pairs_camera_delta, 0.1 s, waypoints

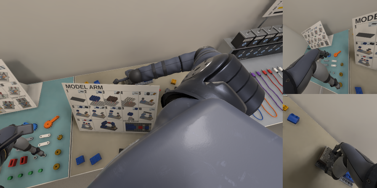R -76 -79 789, -1 47 88, -34 -83 44, 8, tips 18 31 106, 18 63 107, 7 45 62, -10 43 56, -22 42 51. L -379 162 409, 0 47 88, 72 61 -33, 96, tips 15 12 123, 21 -106 124, 4 -106 125, -13 -107 122, -28 -104 102. Base. Head -46 62. Camera 686, 0 -47 -88

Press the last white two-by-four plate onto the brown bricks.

R: position x=+0 y=+1 z=+1 rotation rx=-0.3 ry=+0.6 rz=+0.3 grip=+2 thumb thumb_x=+0 thumb_y=-1 thumb_z=-1 index index_x=+0 index_y=+1 index_z=-1 middle middle_x=+0 middle_y=-1 middle_z=+1 ring ring_x=+0 ring_y=+0 ring_z=+0 little little_x=+1 little_y=-1 little_z=+1 | L: position x=+0 y=+0 z=+0 | base forward=+0 left=+0 turn_left=+0.0 | head pan=+0.5 tilt=+0.0
